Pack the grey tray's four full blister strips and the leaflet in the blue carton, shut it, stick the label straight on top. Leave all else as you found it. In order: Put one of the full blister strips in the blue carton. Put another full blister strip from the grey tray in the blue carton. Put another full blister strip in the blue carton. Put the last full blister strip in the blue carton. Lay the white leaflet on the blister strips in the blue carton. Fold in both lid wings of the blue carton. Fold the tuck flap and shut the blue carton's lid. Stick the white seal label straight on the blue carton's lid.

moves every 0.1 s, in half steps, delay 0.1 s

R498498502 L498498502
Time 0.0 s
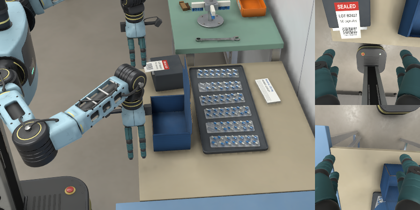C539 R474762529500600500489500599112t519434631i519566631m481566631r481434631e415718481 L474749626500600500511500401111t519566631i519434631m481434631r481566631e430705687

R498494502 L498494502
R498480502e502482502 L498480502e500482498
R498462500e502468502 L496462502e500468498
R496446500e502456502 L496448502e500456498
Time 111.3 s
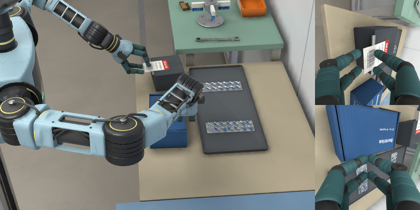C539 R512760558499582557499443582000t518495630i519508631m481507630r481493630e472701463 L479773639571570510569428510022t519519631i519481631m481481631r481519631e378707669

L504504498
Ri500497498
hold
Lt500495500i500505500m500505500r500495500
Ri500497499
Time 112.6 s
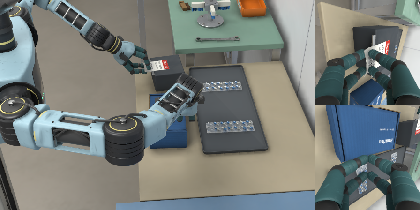C539 R512760558499582557499443582000t518495630i519508630m481507630r481493630e472702463 L480773639571570510569428510001t519510631i519492631m481492631r481509632e379706669

Lt500492498i500508496m500508496r500489496
L500500500t500491497i500508495m500508495r500488495
Li500510495m500509495r500487494
L498496500t500492497i500511495m500510495r500487494
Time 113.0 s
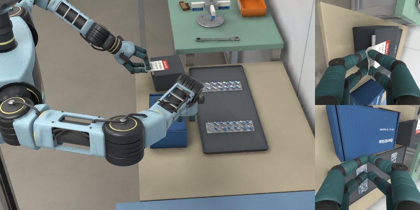C539 R512760558499582557499443582000t518495630i519508630m481507630r481493630e472702463 L480773639571569510569428510000t519508631i519495630m481495630r481508631e379706669

L500490500t500491496i500511494m500511495r500486493
L502478500i500512494m500512494r500485493
L504466500t500490495i500513493r500484492
L508458501
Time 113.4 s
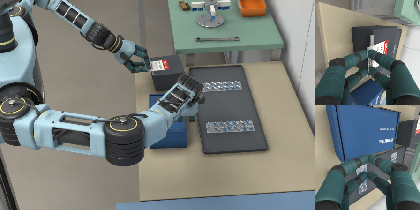C539 R512760558499582557499443582000t518495630i519508630m481507630r481493630e472701462 L481771639571570510569428510000t519507631i519495630m481495630r481507631e378706669

L512456501
L516454501
L516456501
L516454501
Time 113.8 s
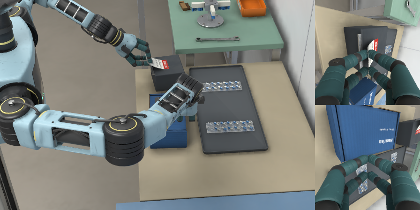C539 R512760558499582557499443582000t518495630i519508630m481507630r481493630e472701463 L483764640571570510569428510000t519507630i519495630m481495630r481507631e379705669

Ri500496499 L514454501
L512452495
L509452487
L509458465500502498500
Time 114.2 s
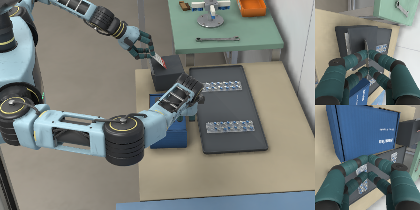C539 R512760558499582557499443582000t518495630i519508631m481507630r481493630e472701463 L486756640571570510569428510000t519507630i519495630m481495630r481507631e380704669

L510468439502504498500
L516480410502506496500
L518488392502508496500
L519494382500508496500
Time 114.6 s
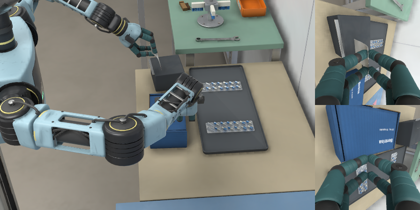C539 R512760558499582557499443582000t518495630i519508631m481507630r481493630e472701463 L488751629572569509568427508000t519507630i519495630m481495630r481507631e389701669

L519496378500510496500
L519496378499510494500
L517496378499510494500e611482460
L517496382500508496500
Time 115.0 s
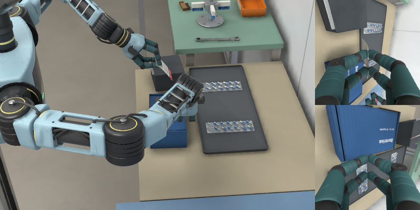C539 R512760558499582557499443582000t518495630i519508631m481507630r481493630e472701463 L492751609574567505567425504000t519507630i519495630m481495630r481507631e408699665

L516500388500506496500
L515504398500506498500
Ri500497498 L514506406
L512508415500504498500e573502441
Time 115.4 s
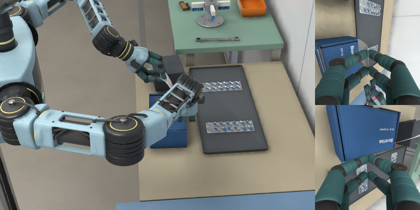C539 R512760558499582557499443582000t518495630i519508631m481507630r481493630e472701463 L495751590576565503565424502000t519506630i519495630m481495630r481507631e425698655

L511508421500504498500e563502444
L508506437500504498500e546502456
L506504453e531504469
R498498500 L502502474498502498500e516504482
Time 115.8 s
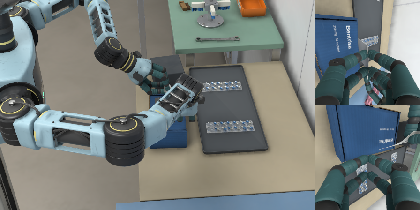C539 R512760558499582557499443582000t518495630i519508630m481507630r481493630e472701462 L498752578576565501565424500000t519506630i519495630m481495630r481507631e433698648

hold
hold
Lt500490495i500512494
hold
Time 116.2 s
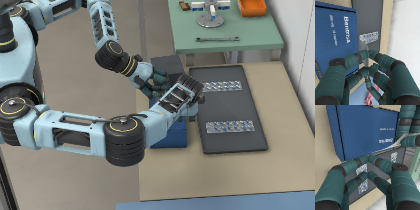C539 R512760558499582557499443582000t518495630i519508630m481507630r481493630e472701462 L498753575576564500564424501000t519506630i519495630m481495630r481507631e435699646

hold
L498504502
L498510502
L496522504
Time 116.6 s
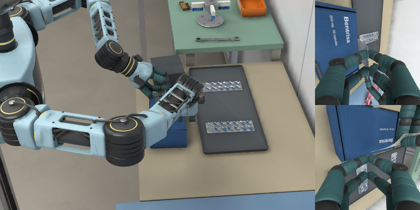C539 R512760558499582557499443582000t518495630i519508630m481507630r481493630e472701462 L498753575576564500564424500000t519506630i519495630m481495630r481507631e435699646

L494530505502502500500
R495500507 L486536503
R492502517 L478538502
R487508531 L474538500
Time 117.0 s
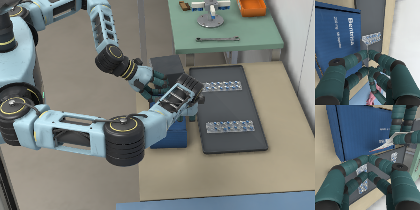C539 R512760558499582557499443582000t518495630i519508630m481507630r481493630e472701463 L498757576576564500564424499000t519506630i519495630m481495630r481507631e435701646

R482512544 L472538501
R480516550502502500500 L476538500m500511495
R479518554 L480538500e502518498
R478522548 L488530499e504512496
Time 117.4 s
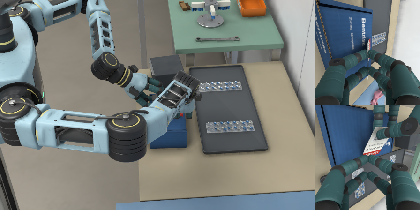C539 R509763565499582557499443582000t518495630i519508630m481507630r481493630e474703469 L493765576577564500564423499000t519506630i519495630m481495630r481507630e435706646

R478524544 L492524499e504508496
R481528534
R486528525 Lt500492496i500509496m500508496r500488494
R489530515 Lt500497499i500503499m500503499r500496498
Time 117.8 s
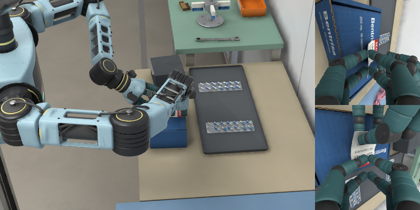C539 R506767573500582557500443582000t518495630i519508630m481507630r481493630e475705474 L492769576577564500564423499000t519506630i519495630m481495630r481507630e435707646

R493526507 L498500500t500501500i500499500m500499500r500501500
R496522500 Lt500503500i500497500m500497500r500503500
R498514498 L496498500t500505500i500495500m500495500r500505500
R498508498t500504499i500494498m500494498r500506498 L494498499t500509500i500490500m500490500r500509500
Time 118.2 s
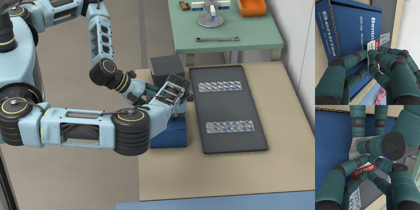C539 R505771574500582558500442582000t518495630i519508630m481507630r481494630e475706475 L492769576576564500564424499000t519508630i519493630m481493630r481508631e435707646

Rt500507497i500487495m500487494r500511495 L492498499i500490500r500507500
Rt500509496i500484493m500483492r500514494 L492498501i500491500
L492498501i500493500
Rt500509496r500514494 Li500496500
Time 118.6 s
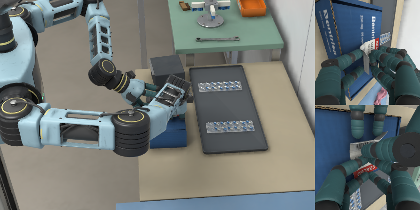C539 R505772574500582558500442582000t518496630i519507630m481507631r481497629e475707475 L491769575577564500564423499018t519516630i519482631m481484630r481516631e435707646

R500502500m500482492 L494498503
L494500503i500499500
Ri500484492 Li500501500
Rt500510496m500481491r500514493
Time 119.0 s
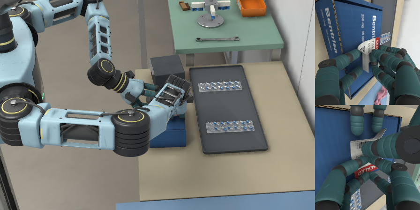C539 R505772574500582558499442582000t518497630i519507630m481508631r481498630e475707475 L490769575577564500564423499020t519517630i519480631m481483630r481516631e435708646

L496498500t500500501i500502501m500500501
L496498500
L496498500i500502500
L496498500
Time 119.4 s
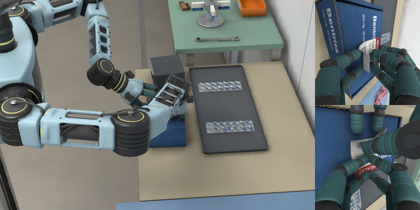C539 R505772574500582558499442582000t518497630i519508631m481508632r481498630e475707475 L490769576577564500564423499019t519517631i519482631m481483631r481516631e434707646

hold
Li500501500
L496500500
hold
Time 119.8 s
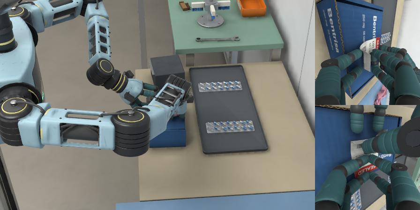C539 R506772574500582558499442582000t518497630i519508631m481508632r481498630e475707475 L490769576577564500564423499017t519517631i519483631m481483631r481516631e434707646

L496500500
L496498500
L496498500
hold
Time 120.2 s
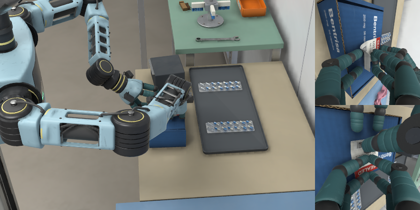C539 R506772574500582558499442582000t518497630i519508631m481508632r481498630e475707475 L489769576576564500564424499017t519517631i519484631m481483631r481516631e434708646

hold
hold
hold
hold
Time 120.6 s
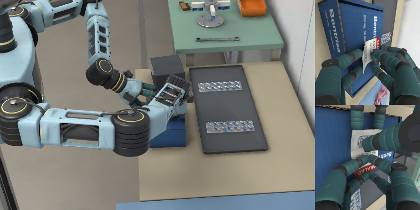C539 R506772574500582558499442582000t518497630i519508631m481508632r481498630e475707475 L489769576576564500564424499017t519517631i519484631m481483631r481516631e434708646

L494500501
Rt500509495r500513493 L486498501498498500500
R498496500t500503497i500490495m500488494r500506496 L472494507498498502500
R498490500498500500500t500491500i500503499m500502498r500492500 L463490513499498506500t500505500i500494500m500495500r500506501
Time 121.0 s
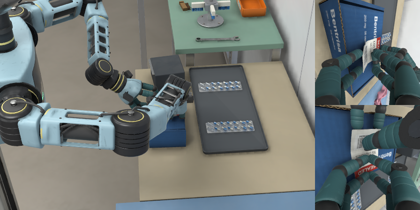C539 R506772574500582558499442582000t518497630i519508631m481508632r481498630e475707475 L488769576576564500564424500017t519517631i519484631m481483631r481516631e434708647

R498482500492500501500t500484501i500512500m500512499r500483501e503478512 L456482528500500520500t500511500i500488500m500489500r500512501
R496476502484500499500t500484501i500514501m500513500r500483501 L456474546501500532500
R494478505472500501500 L466466569500500544500r500508500
R495484509462500499500 L478462590501500550500e417446562
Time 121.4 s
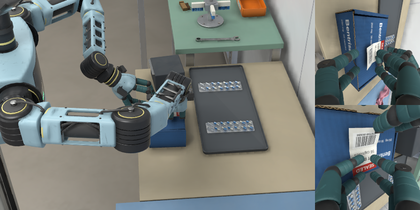C539 R506769574500585553500447585019t518482631i519517631m481517631r481483631e476702478 L481766581568573500573432500036t519526631i519474631m481474632r481526632e426703654

R495490511454500500500 L492462605501500550500e415452554
R495494511450500501500 L500462612500500548500e422466543
R493496511448500501500 L504464612500500544500e431478534
R493498509448500499500 L506468604500500540500e450486523
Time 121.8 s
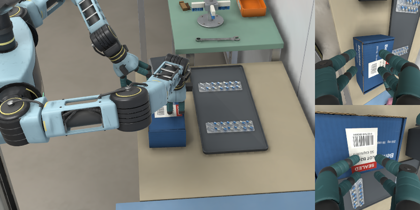C539 R505768575499596528500472596026t518479631i519521631m481521631r481479631e475697494 L479760599544590500590456500039t519528631i519472631m481472631r481528631e412696662

R493504507456500498500 L503474582499500532500e469492513
R494512505464500499500 L501480558500500522500e484494505
R494520503478500500500 L501488530499500512500
R496522498488500499500
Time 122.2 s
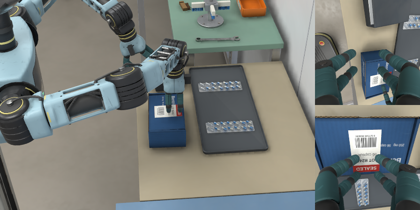C539 R504770576499600503499497600026t518479631i519521631m481521631r481479631e472697508 L479756613527596499596473500040t519528631i519472631m481472631r481528631e407695664

R496516498
R496506496
R492496497
R486488497
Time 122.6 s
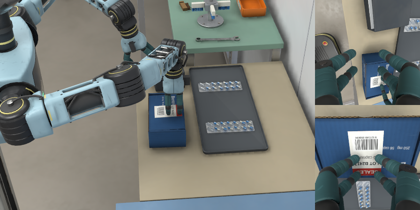C539 R504772576500600500499500600026t518479631i519521631m481521631r481479631e471698509 L479756614526597499597474500040t519528631i519472631m481472631r481528631e407695664

R478488498
R472494499
R474506498
R482514498
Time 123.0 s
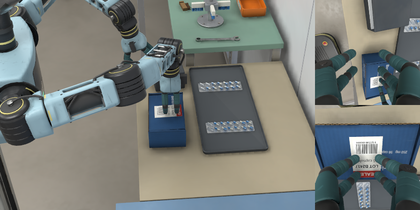C539 R500770576500600500499500600026t518479631i519521631m481521631r481479631e472696508 L479756614526597499597474500040t519528631i519472631m481472631r481528631e407695664

hold
hold
R492494497
R486488497
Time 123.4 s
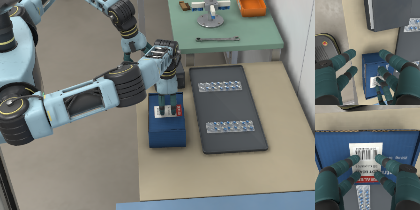C539 R499772577501600500500500600026t518479631i519521631m481521631r481479631e472697507 L479756614526597499597474500040t519528631i519472631m481472631r481528631e407695664

R478486498
R472492497
R474506496e500494498
R482514498
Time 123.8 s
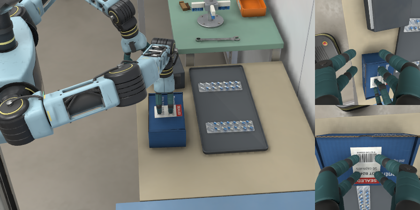C539 R495770576500600500499500600026t518479631i519521631m481521631r481479631e472695506 L479756614526597499597474500040t519528631i519472631m481472631r481528631e407695664

R490514499
R494506499
R498492496
R497478492
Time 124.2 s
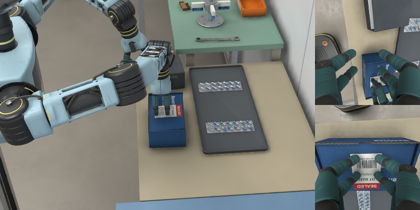C539 R494772577500600500499500600026t518479631i519521631m481520631r481479631e472695506 L479756614526597499597474500040t519528631i519472631m481472631r481528631e407695664

R502458476506500501500
R504444453514500501500t500494500i500507500m500507500r500494500
R507438421526500500500t500493500r500493500e513460374
R510440393534500501500e505468337
